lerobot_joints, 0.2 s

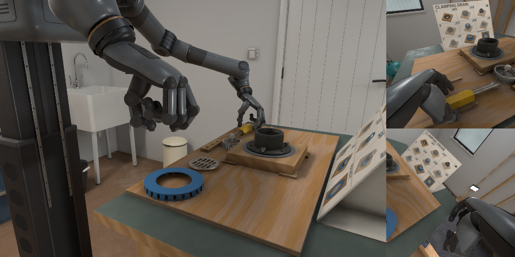R joints 80 86 -98 123 -131 41 -112, 482 -203 204, 1 0 -100, 99 16 1, 9, tips 17 29 107, 25 64 109, 6 44 75, -13 40 67. L joints -3 58 -6 73 101 -55 -28, 449 492 41, -15 -45 -88, -99 13 10, 46, tips 17 -16 124, 26 -78 124, 6 -78 124, -13 -40 67. Torso joints 857. Base. Camera 690 -535 319, -41 87 -27, 91 42 0
{"right_j1.pos": 80.0, "right_j2.pos": 86.2, "right_j3.pos": -98.4, "right_j4.pos": 123.0, "right_j5.pos": -131.2, "right_j6.pos": 40.9, "right_j7.pos": -112.4, "right_grip.pos": 9, "right_thumb_x.pos": 17.0, "right_thumb_y.pos": 28.6, "right_thumb_z.pos": 107.5, "right_index_x.pos": 25.5, "right_index_y.pos": 64.0, "right_index_z.pos": 109.3, "right_middle_x.pos": 5.6, "right_middle_y.pos": 43.9, "right_middle_z.pos": 75.0, "right_ring_x.pos": -13.1, "right_ring_y.pos": 40.4, "right_ring_z.pos": 66.8, "left_j1.pos": -3.0, "left_j2.pos": 58.1, "left_j3.pos": -5.8, "left_j4.pos": 73.1, "left_j5.pos": 101.2, "left_j6.pos": -55.2, "left_j7.pos": -27.7, "left_grip.pos": 48, "left_thumb_x.pos": 16.8, "left_thumb_y.pos": -15.7, "left_thumb_z.pos": 123.8, "left_index_x.pos": 26.4, "left_index_y.pos": -77.8, "left_index_z.pos": 124.4, "left_middle_x.pos": 5.6, "left_middle_y.pos": -77.9, "left_middle_z.pos": 124.2, "left_ring_x.pos": -13.1, "left_ring_y.pos": -40.3, "left_ring_z.pos": 66.8, "t1.pos": 857.0, "forward.pos": 0.0, "left.pos": 0.0, "turn_left.pos": 0.0}

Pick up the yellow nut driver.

{"right_j1.pos": 79.8, "right_j2.pos": 86.0, "right_j3.pos": -98.4, "right_j4.pos": 122.9, "right_j5.pos": -131.4, "right_j6.pos": 40.9, "right_j7.pos": -112.2, "right_grip.pos": 9, "right_thumb_x.pos": 16.9, "right_thumb_y.pos": 28.6, "right_thumb_z.pos": 107.4, "right_index_x.pos": 25.6, "right_index_y.pos": 64.1, "right_index_z.pos": 109.5, "right_middle_x.pos": 5.6, "right_middle_y.pos": 43.9, "right_middle_z.pos": 75.1, "right_ring_x.pos": -13.2, "right_ring_y.pos": 40.4, "right_ring_z.pos": 66.9, "left_j1.pos": -1.7, "left_j2.pos": 57.7, "left_j3.pos": -7.4, "left_j4.pos": 71.0, "left_j5.pos": 101.9, "left_j6.pos": -54.5, "left_j7.pos": -29.2, "left_grip.pos": 48, "left_thumb_x.pos": 16.9, "left_thumb_y.pos": -15.1, "left_thumb_z.pos": 123.1, "left_index_x.pos": 26.3, "left_index_y.pos": -78.0, "left_index_z.pos": 124.4, "left_middle_x.pos": 5.6, "left_middle_y.pos": -78.1, "left_middle_z.pos": 124.2, "left_ring_x.pos": -13.1, "left_ring_y.pos": -40.3, "left_ring_z.pos": 67.0, "t1.pos": 858.6, "forward.pos": 0.0, "left.pos": 0.0, "turn_left.pos": 0.0}
